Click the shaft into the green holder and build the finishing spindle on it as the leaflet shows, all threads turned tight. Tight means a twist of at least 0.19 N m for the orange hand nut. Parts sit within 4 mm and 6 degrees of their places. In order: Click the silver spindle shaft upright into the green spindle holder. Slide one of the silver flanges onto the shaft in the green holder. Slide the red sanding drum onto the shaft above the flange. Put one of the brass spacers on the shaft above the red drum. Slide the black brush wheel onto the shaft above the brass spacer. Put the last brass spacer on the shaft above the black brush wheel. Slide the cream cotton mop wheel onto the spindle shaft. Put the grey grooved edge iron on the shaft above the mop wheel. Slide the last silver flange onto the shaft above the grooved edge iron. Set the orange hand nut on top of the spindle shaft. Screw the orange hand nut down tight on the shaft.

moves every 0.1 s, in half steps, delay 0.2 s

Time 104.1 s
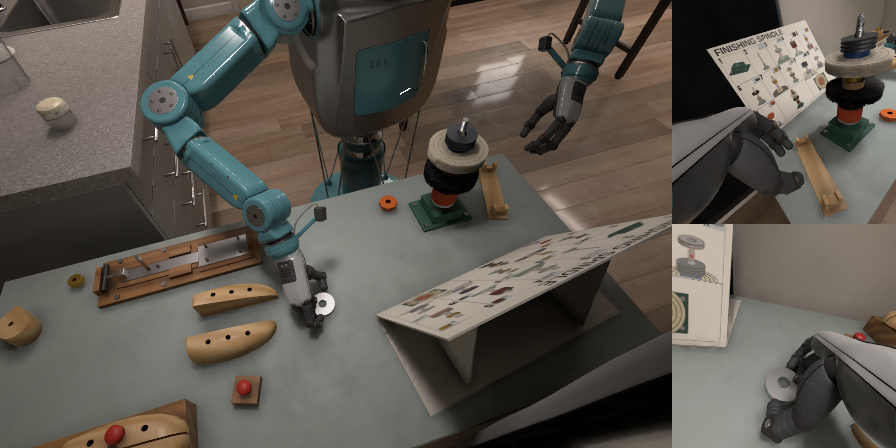C553 R482666327545589497493500400031t515515608i516578609m506544574e411603401 L597635408454589500500500600033t515477624i523429625m507429625e648582498

Rt500505500i500495500
Rt500501500i500498500
R500500500t500504499i500496498m500500498
Rt500506498i501493497m500500497
Rt500507498m500500497
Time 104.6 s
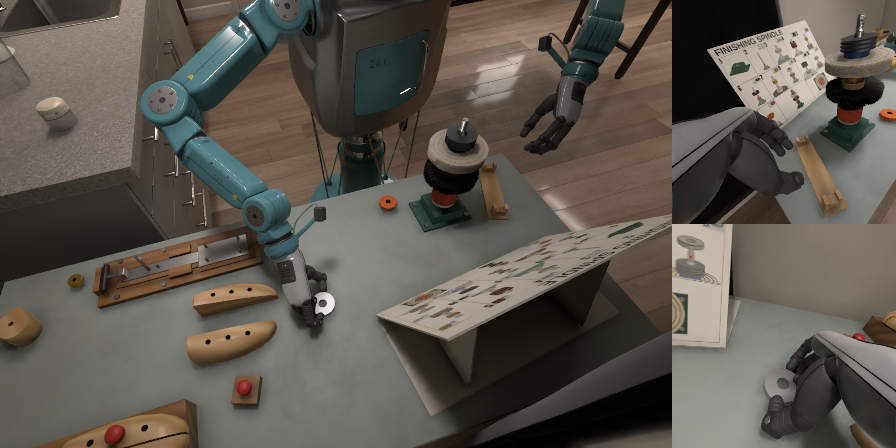C553 R482666327545589497493500400027t516518607i516576608m506544574e411603401 L597635408454589500500500600033t515477624i523429625m507429625e648582498

Rm500500497
Ri501492498m500500497
R500502500m500500497
Rm500500497
hold
Rm500500497
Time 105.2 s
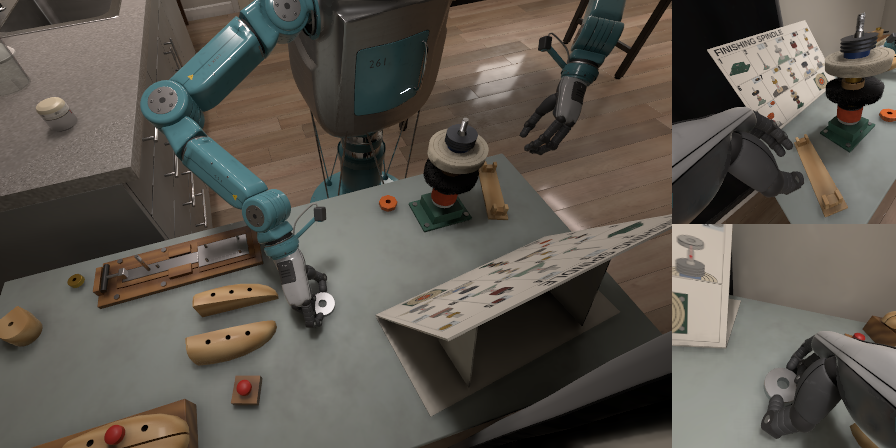C553 R482666327545589497493500400027t516519607i516576608m506544568e411603401 L597635408454589500500500600033t515477624i523429625m507429625e648582498

R500504500
Rm500500497
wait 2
R501490502m500501499
R506476505
R521450514500496500500
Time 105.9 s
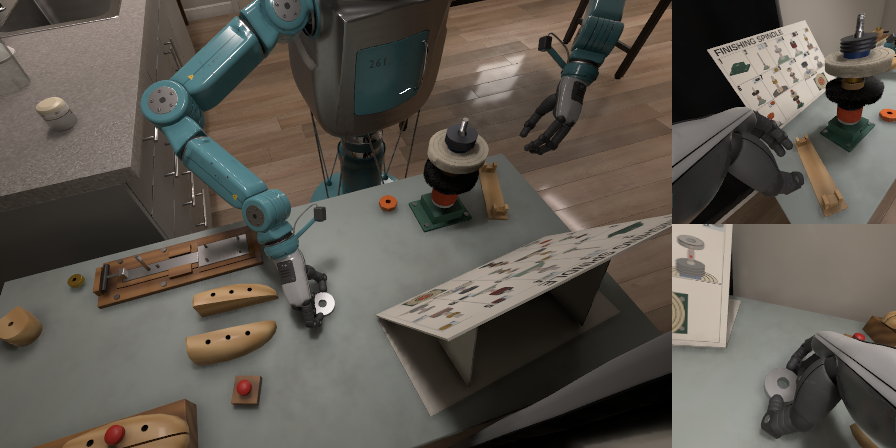C553 R482666327545589497493500400027t516519607i516576608m506544564e411603401 L597635408454589500500500600033t515477624i523429625m507429625e648582498

R535434529500492500500
R548426539500488500500
R555426546500488500500
R561428549500486500500
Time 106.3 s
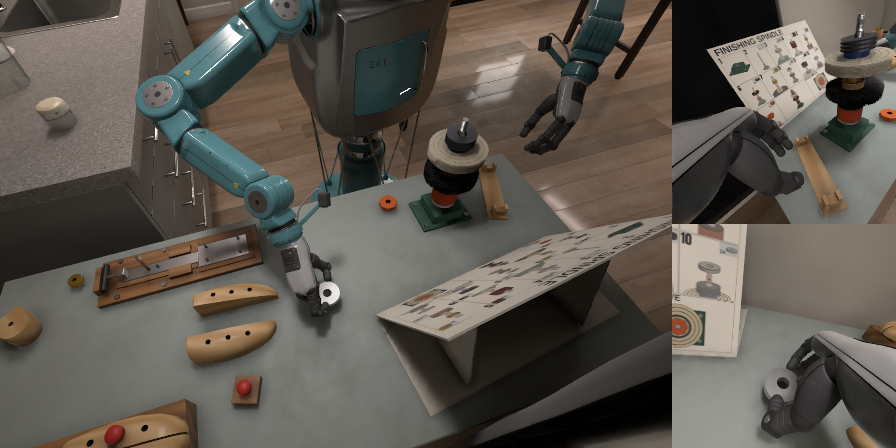C553 R486657330545589498496500400027t516519607i516576608m506545563e410600401 L597635408454589500500500600033t515477624i523429625m507429625e648582498

R561428554502486499500
R562428551502486499500
R562428551500486500500
R562428551500484500500
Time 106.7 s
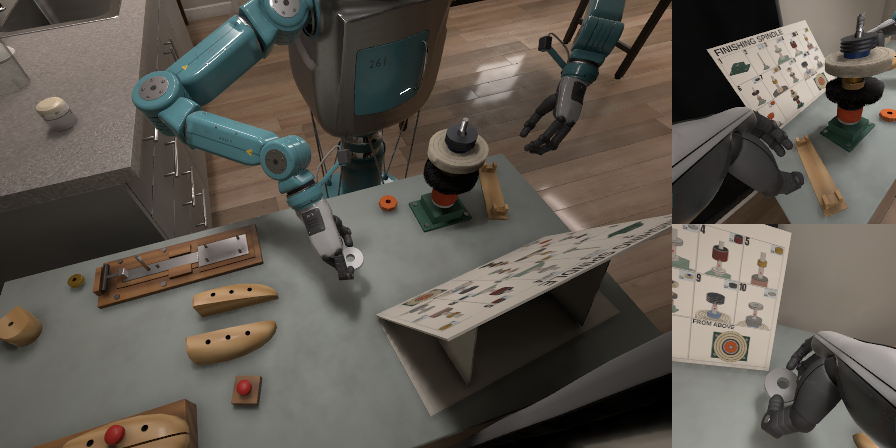C553 R498642341545589502505500400027t516519607i516576608m506545563e411598399 L597635408454589500500500600033t515477624i523429625m507429625e648582498

R560428552500484500500e534496469
R562428551500486500500e542494463
R562428551502486499500
R562428551503486500500
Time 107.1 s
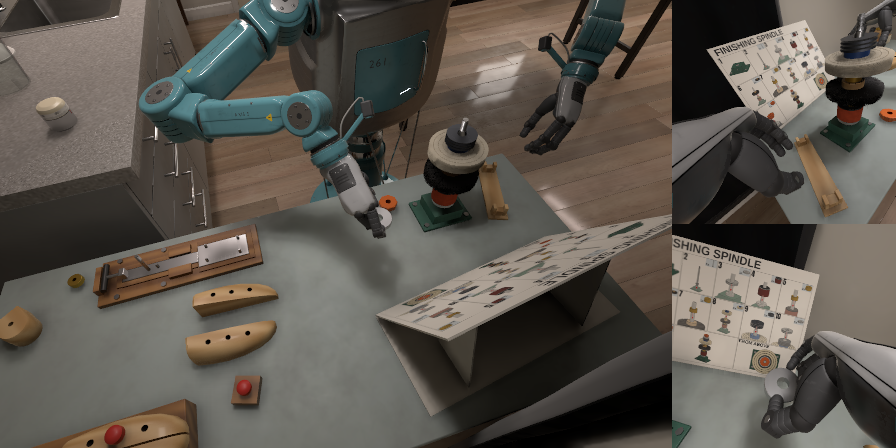C553 R511626352545589507516500401027t516519607i516576608m506545563e416598394 L597635408454589500500500600033t515477624i523429625m507429625e648582498

R562430551500486500500
R564432554500486500500
R565436556500484500500
R569442558500484500500
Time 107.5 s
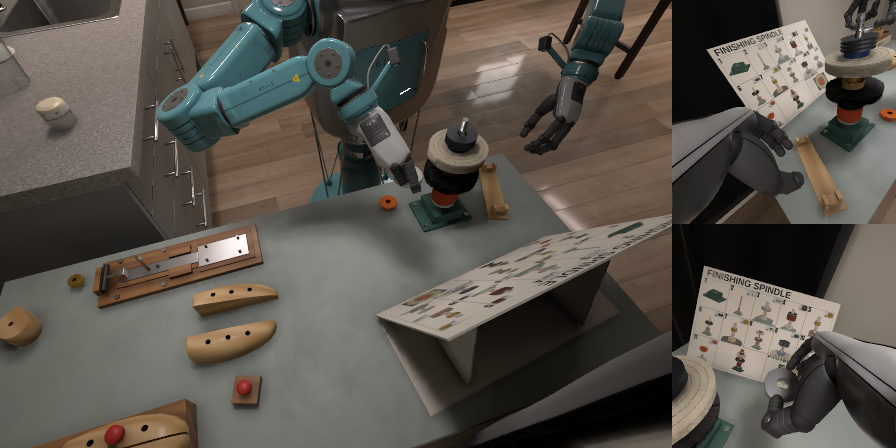C553 R524611363544589511526500403027t516519607i516576608m506545563e429596385 L597635408454589500500500600033t515477624i523429625m507429625e648582498

R571452559500484500500
R571468559500484500500
R564486554502486499500e573484487
R548500539502490499500
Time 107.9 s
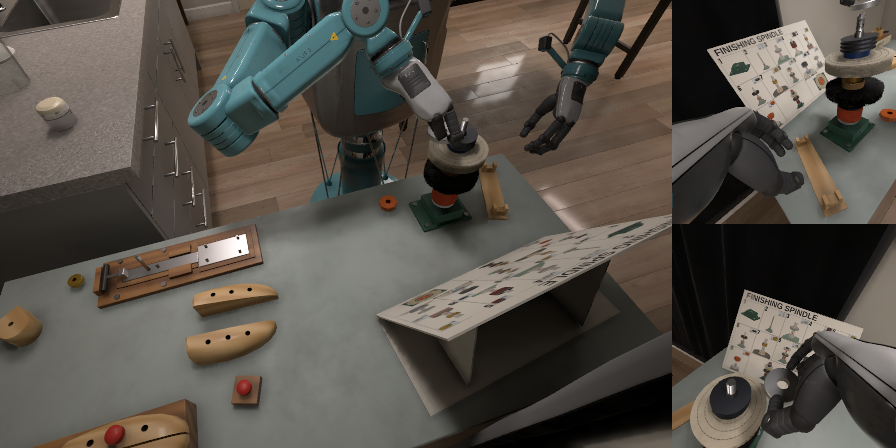C553 R539599375542589516536500407027t516519607i516576608m506545563e447592377 L597635408454589500500500600033t515477624i523429625m507429625e648582498

R528506524
R513506510
hold
R500502500500498500500
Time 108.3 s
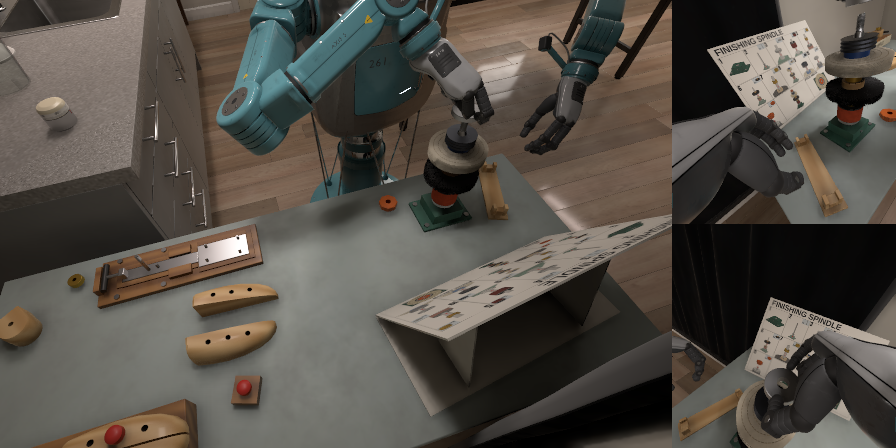C553 R549598384541589520543500410027t516519607i516576608m506545563e458591375 L597635408454589500500500600033t515477624i523429625m507429625e648582498

hold
R500500500
R500500500
R500506500499500498500
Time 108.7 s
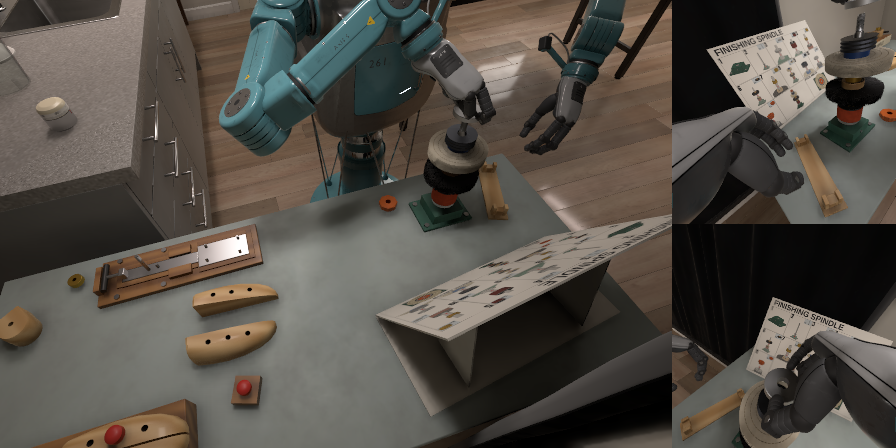C553 R550598385541589520544500410027t516519607i516576608m506545563e459591375 L597635408454589500500500600033t515477624i523429625m507429625e648582498

R501516502
R501522502500500497500
R500526500
R497528500
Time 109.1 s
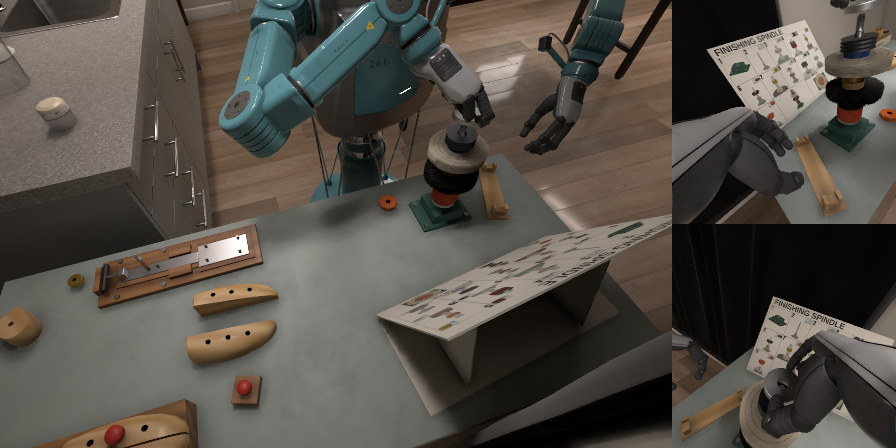C553 R550600385541589520544499410027t516519607i516576608m506545563e458592375 L597635408454589500500500600033t515477624i523429625m507429625e648582498

R500528500
R500526500
R500522500
R500514500
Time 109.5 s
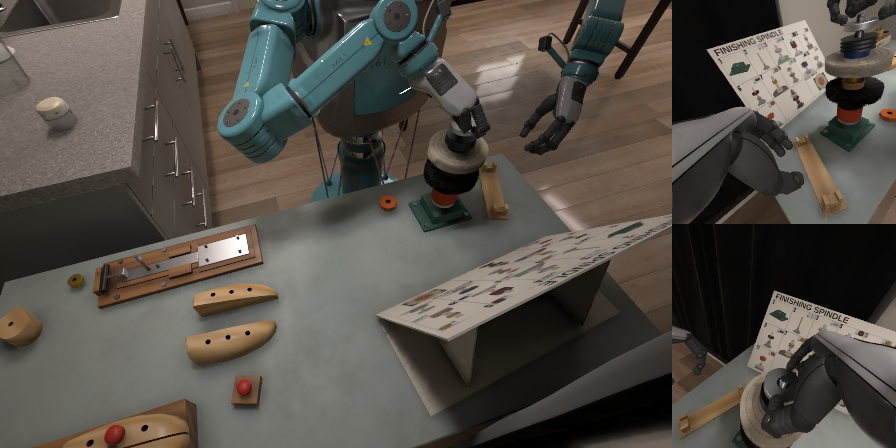C553 R550606385542588520544499410027t516519607i516576608m506545563e456596376 L597635408454589500500500600033t515477624i523429625m507429625e648582498

Rt499505499i501494499
R500498500t500502500i501498500
R500496500t500499500i500501500
R500492500t500499500
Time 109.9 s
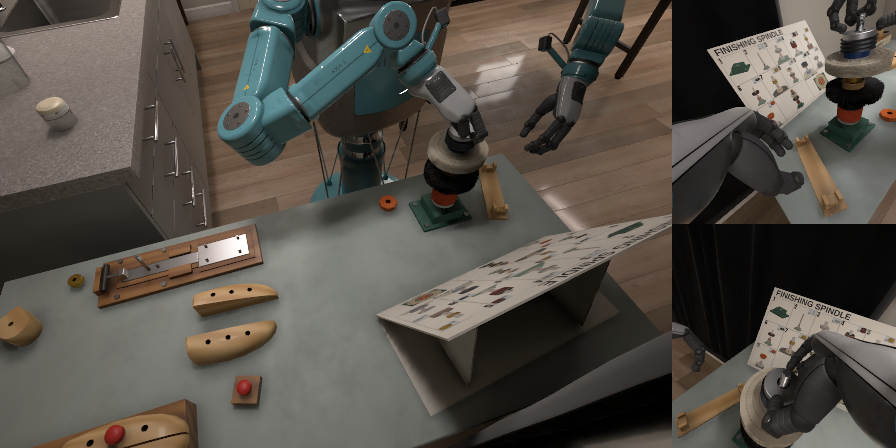C553 R550609385542588520544499410027t516519607i516576608m506545563e455598377 L597635408454589500500500600033t515477624i523429625m507429625e648582498

R500490500t499498501i499503500
Rt499494506i499506506m500499504
R500498500t499493507i499506507m500500506
Rm500500506
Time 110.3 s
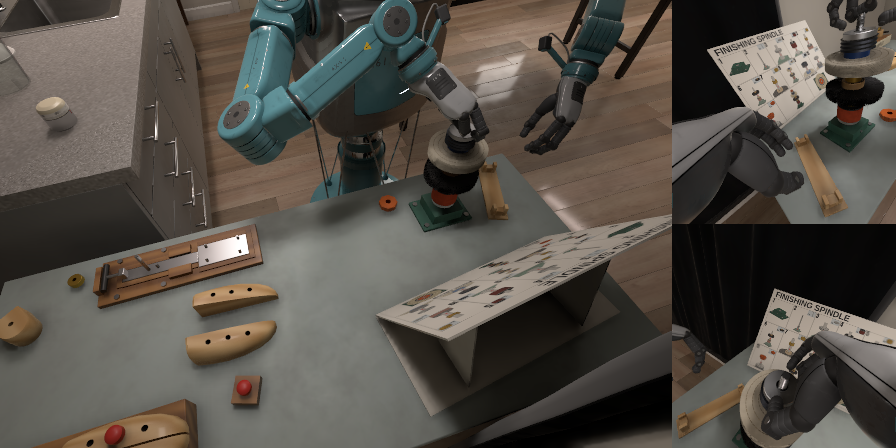C553 R550607385542588520544499410029t516517608i516578608m506545563e456597377 L597635408454589500500500600033t515477624i523429625m507429625e648582498

Rm500500506
hold
Rt501498502i500503503m500500503
Rt501491507i499510508m500500502
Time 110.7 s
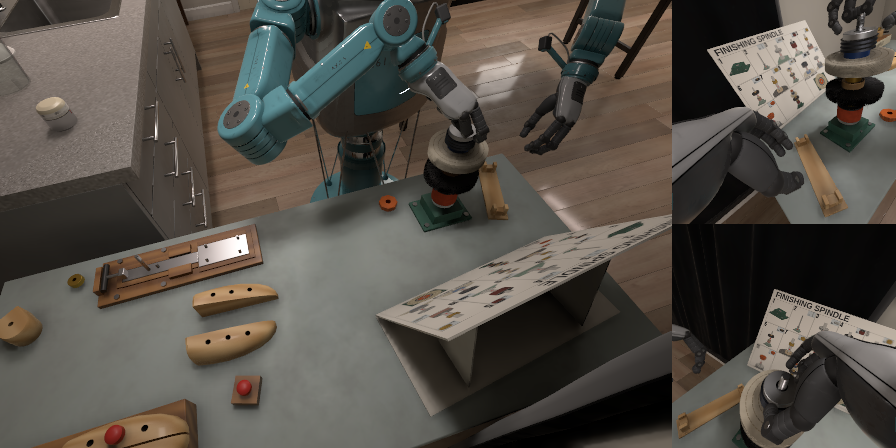C553 R550607385542588520544499410038t515511614i515583615m506544571e456597377 L597635408454589500500500600033t515477624i523429625m507429625e648582498

Rt500484509i500517509
Rt497483507i501517505m500499502
Rt500487502
Rt501493500m500500501
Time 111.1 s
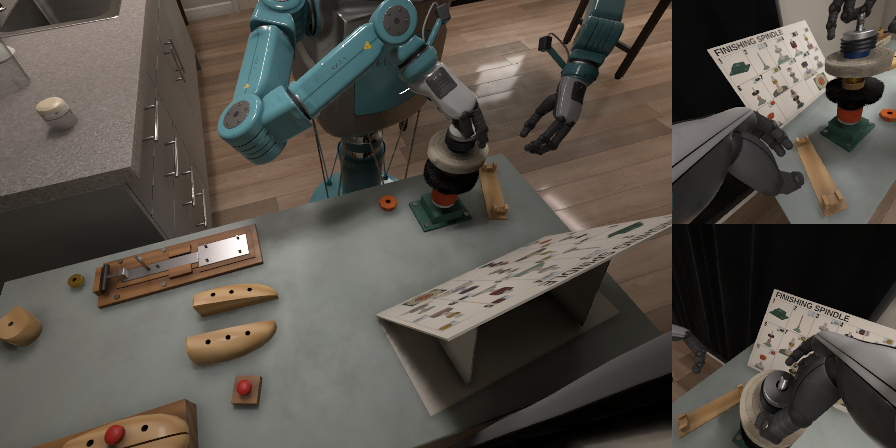C553 R550607385542588520544499410058t516498622i514599624m506544573e456597377 L597635408454589500500500600033t515477624i523429625m507429625e648582498

Rt501496499i500501500
hold
hold
R489494496t500507501i500497501
R476486488t500513502i500492502
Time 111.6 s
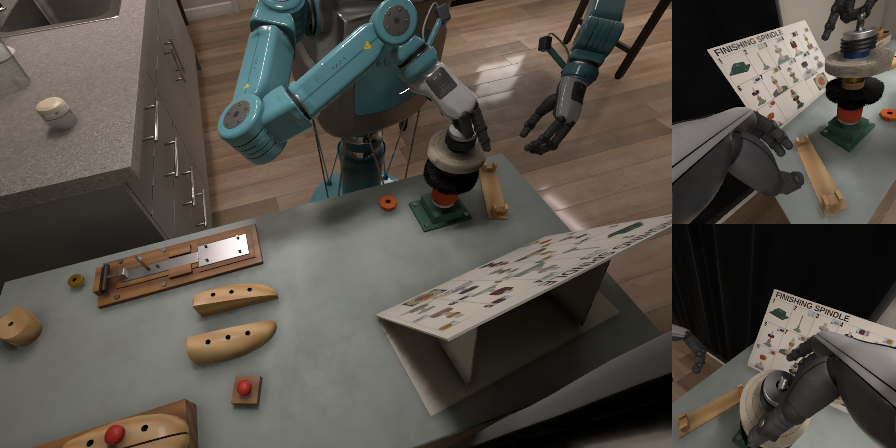C553 R550607385542588520544499410072t515488623i515606624m506544575e456597377 L597635408454589500500500600033t515477624i523429625m507429625e648582498

R453478478498496501500t500516501i500489501
R437478470496490501500t500513500i500488500
R438496472492480503500t500510500i500489500
R450518481489470506500i500488500
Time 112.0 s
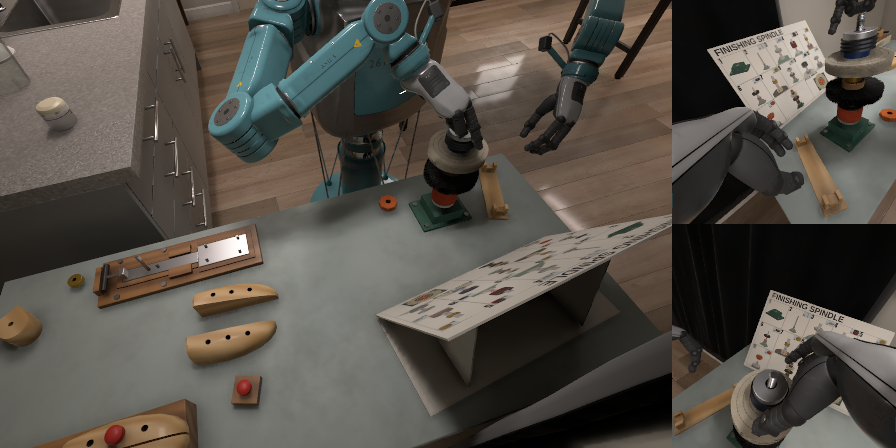C553 R545604382542589520545499411056t516500625i515598626m506544575e450596377 L597635408454589500500500600033t515477624i523429625m507429625e648582498

R458532484489466506500t500506500i500494500e432502527
R462534486489464506500i500495500
R464536490488464504500m500500499
R467538493488464504500t500506500i500493500m500500497
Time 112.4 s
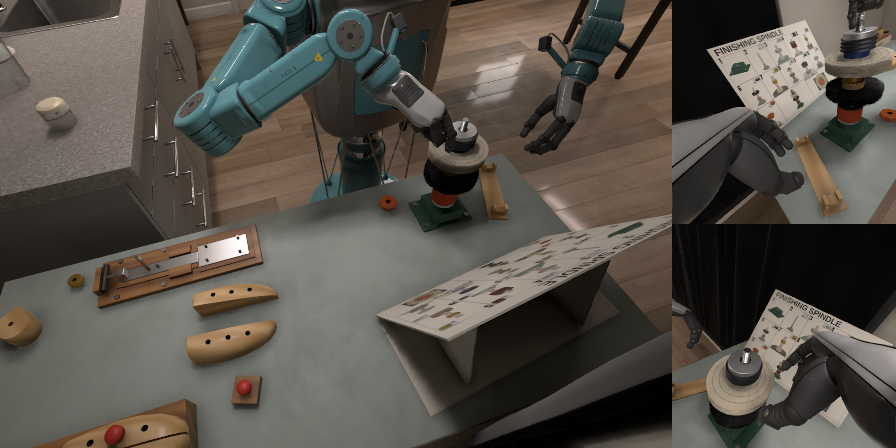C553 R533607378535591521561495421039t516510625i515584625m506544575e435596382 L597635408454589500500500600033t515477624i523429625m507429625e648582498

R469540496488464507500t500499500i500499500m500500499
R470540498488464507500t500504500i500495500
R476540501488464507500t500498500i500502500m500500502
R478542504488464504500
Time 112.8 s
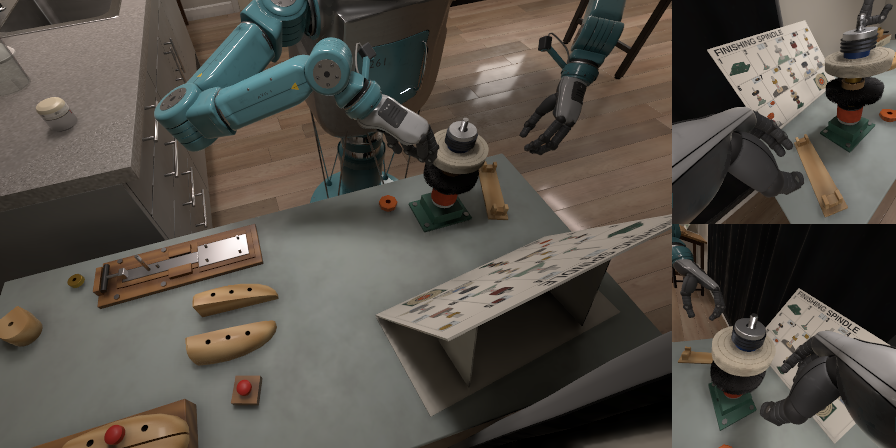C553 R525615376526594521580491441032t515514625i515579625m506544573e425597387 L597635408454589500500500600033t515477624i523429625m507429625e648582498

R480544507488464504500
R483544511488464507500
R487546513488464507500
R491548515489464506500
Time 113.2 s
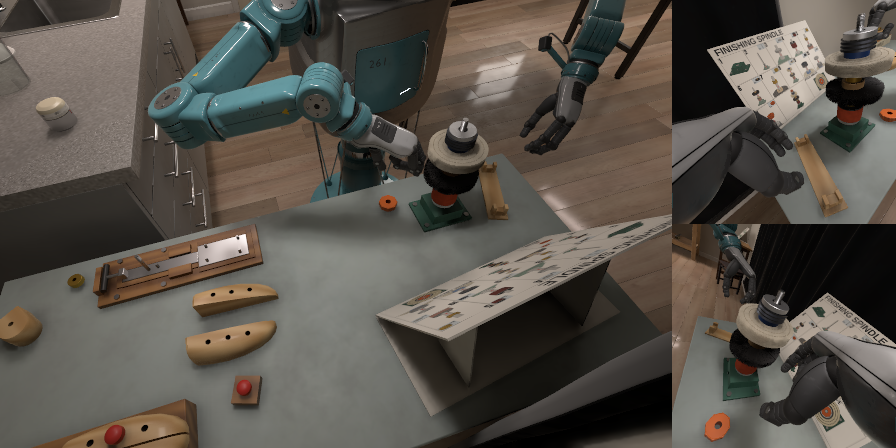C553 R520624377517597518593490465034t515513625i515581625m506544574e421598390 L597635408454589500500500600033t515477624i523429625m507429625e648582498

R493548518488464504500
R494548522486464505500
R495550524486466505500
R497550522488466507500
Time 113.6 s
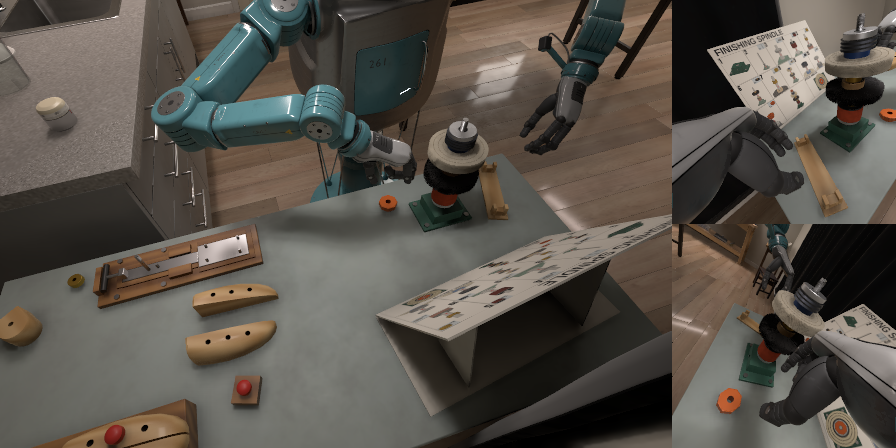C553 R517634380509599512599492491035t515513625i515581625m506544574e421601391 L597635408454589500500500600033t515477624i523429625m507429625e648582498

R497550522488464507500
R497548522489466506500
R499536518492474503500
R500524513494484502500
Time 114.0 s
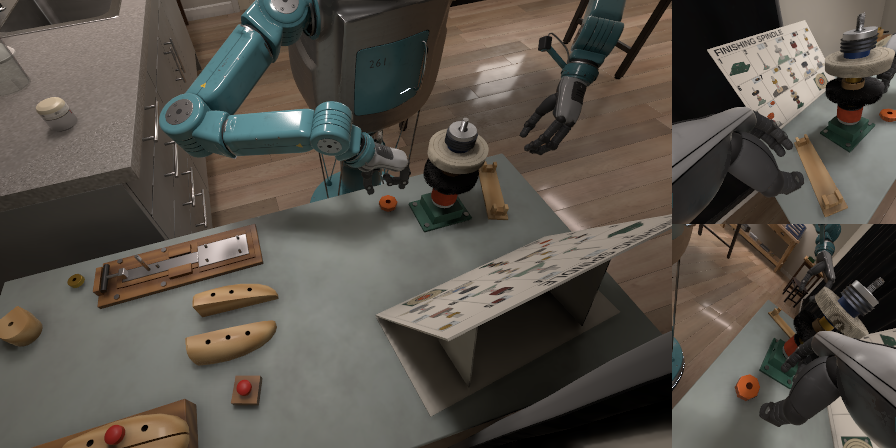C553 R516645384502600504598497518035t515513625i515581625m506544574e423605391 L597635408454589500500500600033t515477624i523429625m507429625e648582498

R499512506497492502500
hold
R500498500500500500500
hold
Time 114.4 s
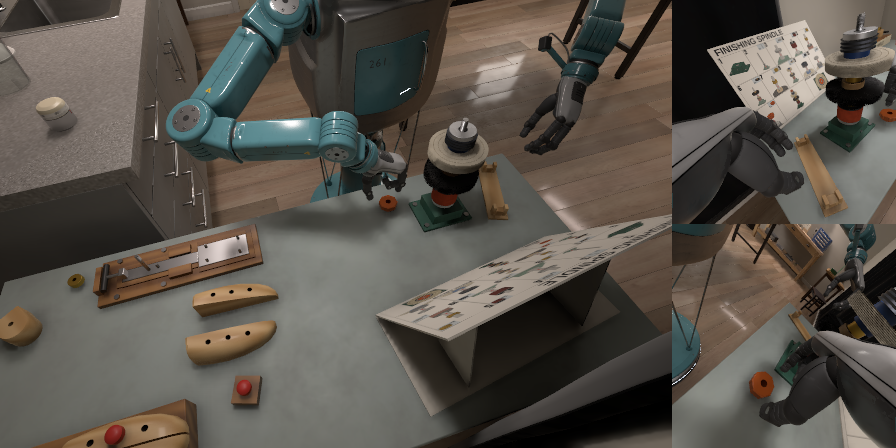C553 R516651387500600500595500531035t515513625i515581625m506544574e425608391 L597635408454589500500500600033t515477624i523429625m507429625e648582498

R500502500
R505514504
R510526507
R513538510
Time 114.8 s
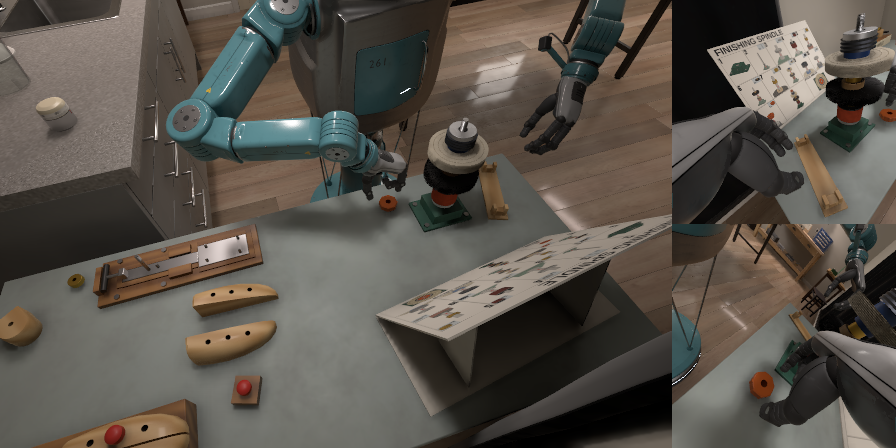C553 R516651387500600500595500532035t515513625i515581625m506544574e425608391 L597635408454589500500500600033t515477624i523429625m507429625e648582498

R511544511500498497500t500503500i500497500
R509540508t500505500i500495500
R504532505500500500500t500505500e504506502
R501518502t500505500i500495500
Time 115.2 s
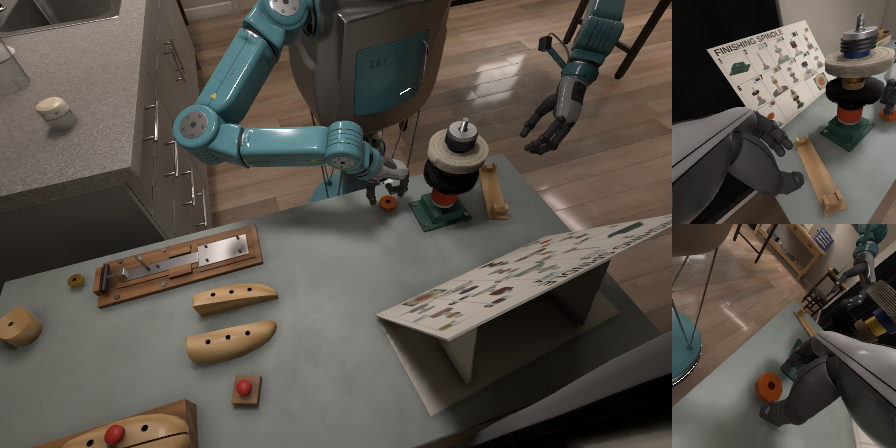C553 R518658389500600500595500532034t515513625i515580625m506544574e426611392 L597635408454589500500500600033t515477624i523429625m507429625e648582498

Rt500504500i500495500
Rt500504500i500495500
Rt500504500i500495500
Rt500501500i500498500
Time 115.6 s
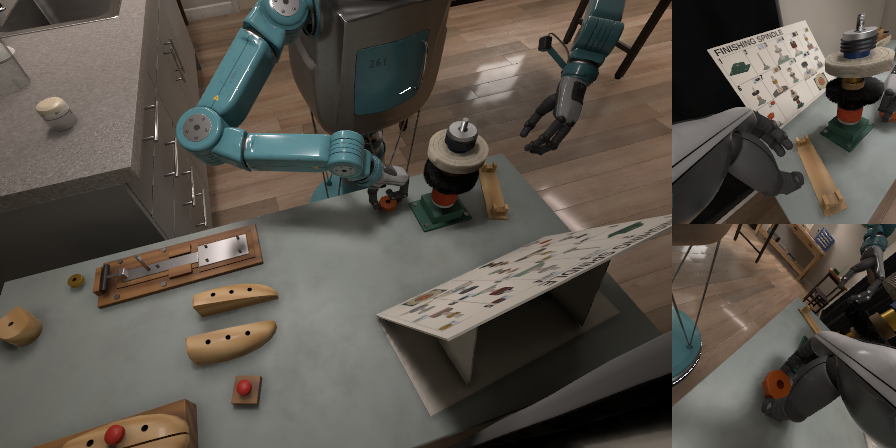C553 R519662389500600500595500532025t516519625i516574625m506544574e427612392 L597635408454589500500500600033t515477624i523429625m507429625e648582498

Rt500505499i500495499m500500498
Rt500509498i501491498m500500497
Rt500511498i501490498m500500497
R500498500t500512498i501489498m500500497
R500488500m500500497
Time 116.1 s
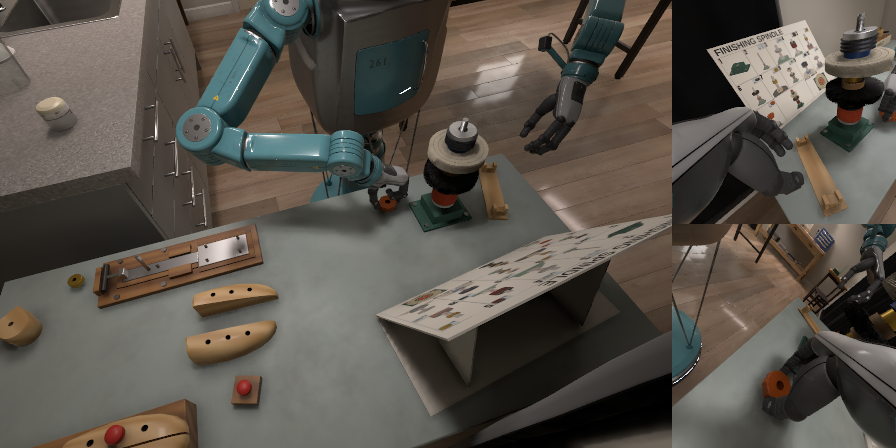C553 R519662389500600500595500532023t516520624i515572625m506544573e427612392 L597635408454589500500500600033t515477624i523429625m507429625e648582498

R499472498t501511498m500500497
R497448500500496500500m500500497
R496424501500494500500
R493406500500492500500m500500497
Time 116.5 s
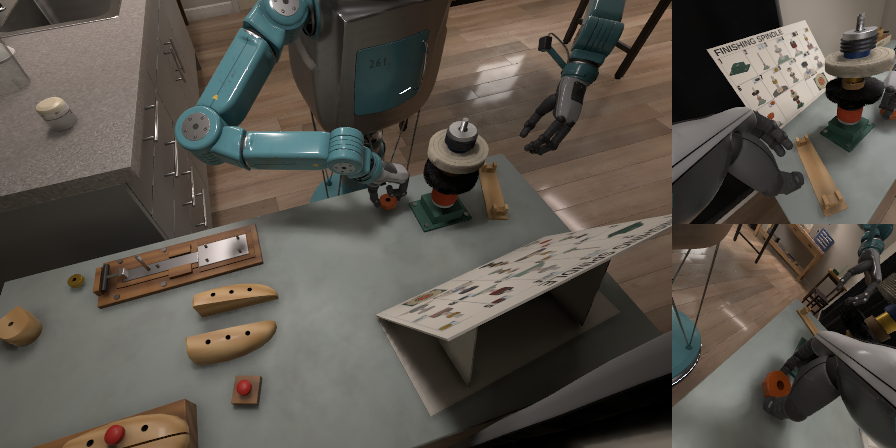C553 R519659389500600500595500532022t515521624i515572625m506544569e427611392 L597635408454589500500500600033t515477624i523429625m507429625e648582498

R491400502500490500500
R490396503500488500500m500500497
R490396503501488502500
R494396499501488502500
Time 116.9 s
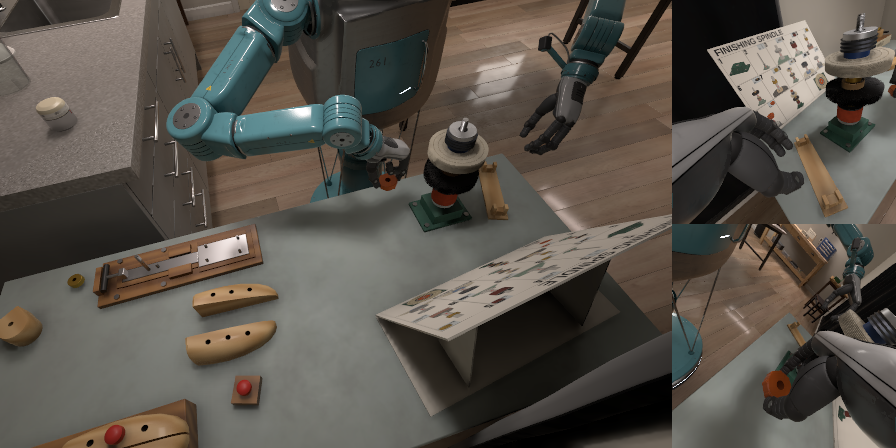C553 R517641389501600499593499537022t515521624i515572625m506544566e427605389 L597635408454589500500500600033t515477624i523429625m507429625e648582498

R502396499501488502500m500501498
R512396499500486500500e544458469
R525400496500484500500e559456465
R544410491500484500500
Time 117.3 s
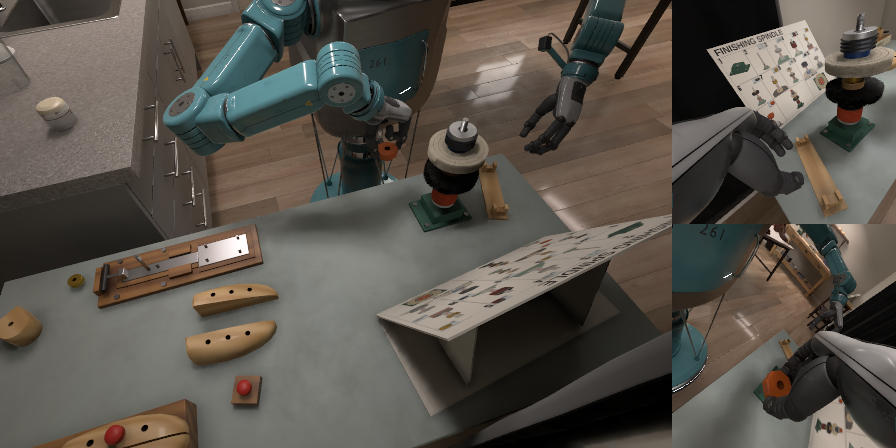C553 R516619390500600500589500546022t515521624i515572625m506544564e431597384 L597635408454589500500500600033t515477624i523429625m507429625e648582498

R563422490501484502500
R580442486501484502500
R592462485500484500500
R593482484499486498500
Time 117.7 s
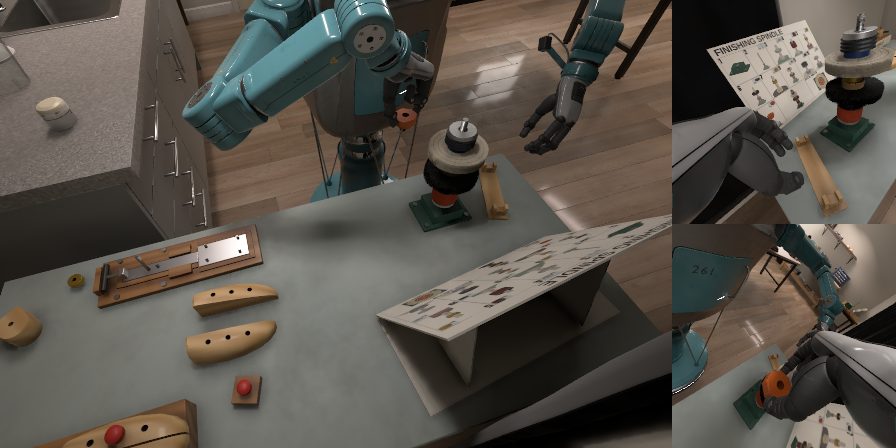C553 R525599388500600500583500556022t515521624i515572625m506545562e447588377 L597635408454589500500500600033t515477624i523429625m507429625e648582498

R585494485499490498500
R561502488499494498500
R538502494
R518504497
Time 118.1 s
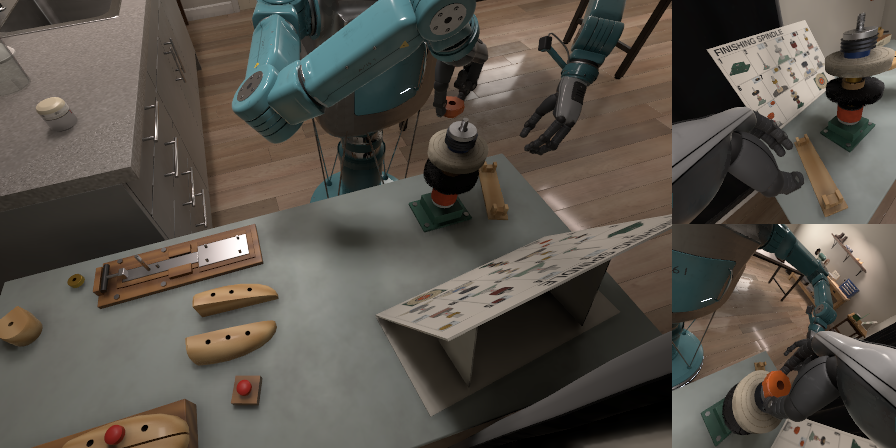C553 R544594385500600501577500564022t515521624i515572625m506545562e468583374 L597635408454589500500500600033t515477624i523429625m507429625e648582498

hold
hold
hold
hold
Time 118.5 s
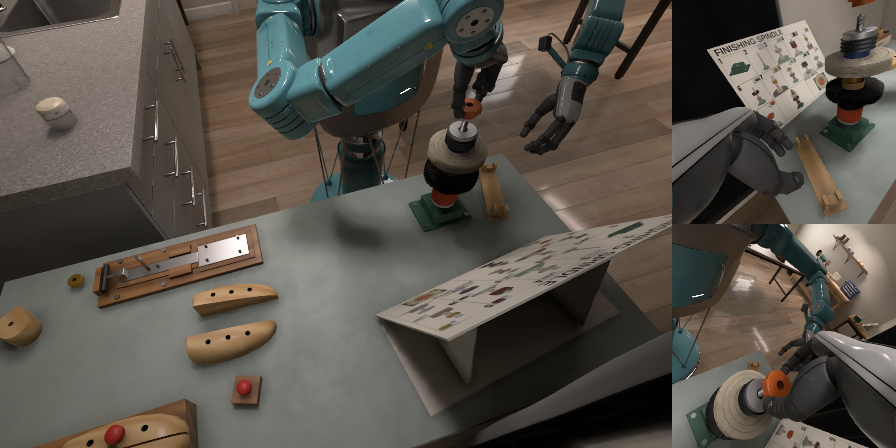C553 R549594384500600500576500565022t515521624i515572625m506545562e473583375 L597635408454589500500500600033t515477624i523429625m507429625e648582498

R500504500
R503508500498498501500
R503512500
R500510500
R500510500
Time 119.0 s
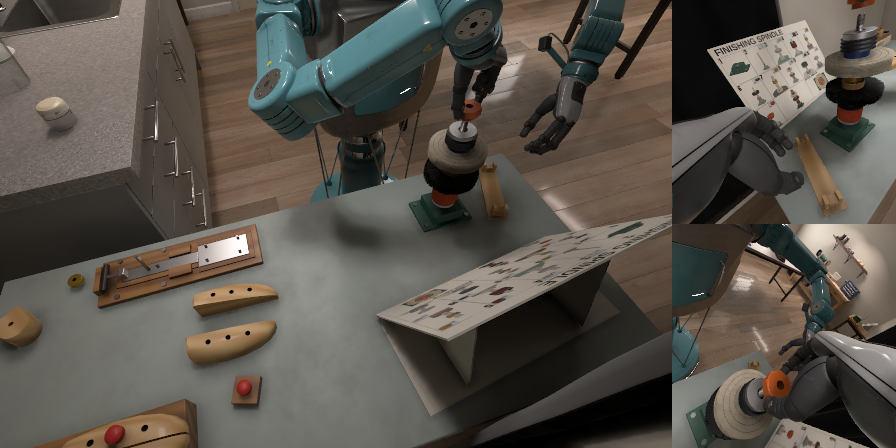C553 R549595384500600500576500565022t515521624i515572625m506545562e473583375 L597635408454589500500500600033t515477624i523429625m507429625e648582498

R500510500
R500510500
R500510500
R500510500
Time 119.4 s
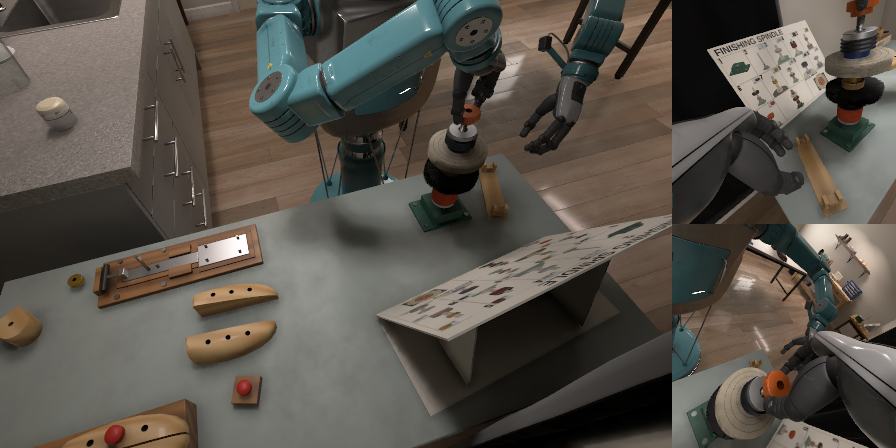C553 R549597384500600499575500566022t515521624i515572625m506545562e473584375 L597635408454589500500500600033t515477624i523429625m507429625e648582498

R500512500
R500512500
R500510500
R499506498
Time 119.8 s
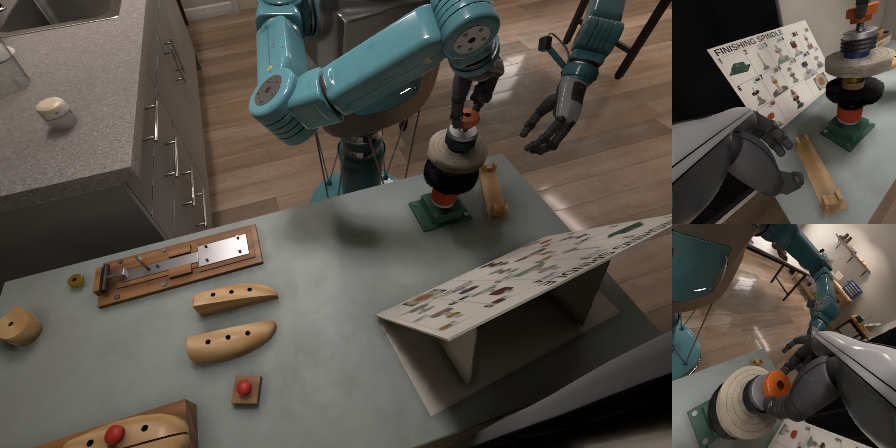C553 R549600384500600499576501566022t515521624i515572625m506545562e472586375 L597635408454589500500500600033t515477624i523429625m507429625e648582498

R500500500
hold
hold
hold
hold
